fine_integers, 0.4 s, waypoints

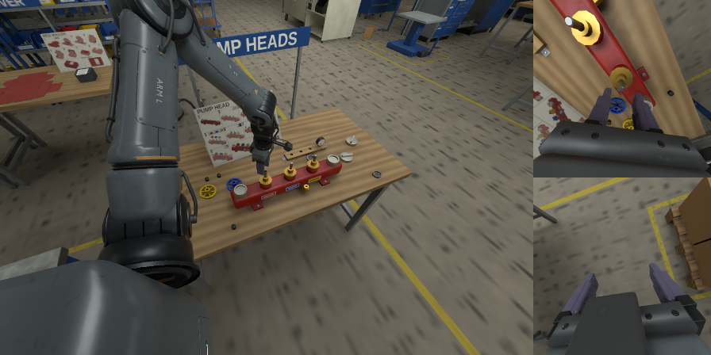R 348 -219 848, 48 0 -88, 0 -100 0, 94. L 300 566 1018, -1 2 -100, -61 -80 -1, 38. Base. Head 75 52. Camera 180 73 1593, 16 60 -78, 96 -26 0
34850,-21904,84781,-30419,-14,-7697,9400,29990,56623,101789,-29644,10008,302,3826,0,0,0,13054,9004

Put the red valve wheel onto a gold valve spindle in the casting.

34846,-21922,84790,-30425,-12,-7698,9400,22253,58499,106613,-30595,6316,1094,3826,7,-6,2,13037,9007
